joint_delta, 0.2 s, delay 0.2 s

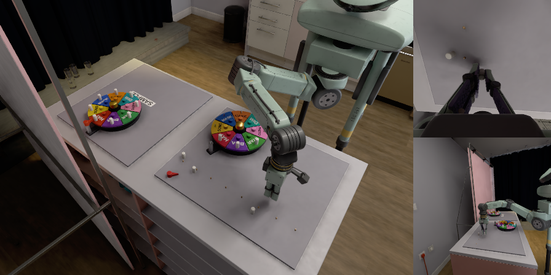R joints 49 110 -83 103 111 -91 141, 706 47 66, 1 0 -100, -100 -8 -1, 11. Torso joints 601. Base. Camera 1236 188 855, -55 -42 -72, -60 80 -1

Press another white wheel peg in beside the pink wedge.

R645484599636533456516489 T498 B500500500
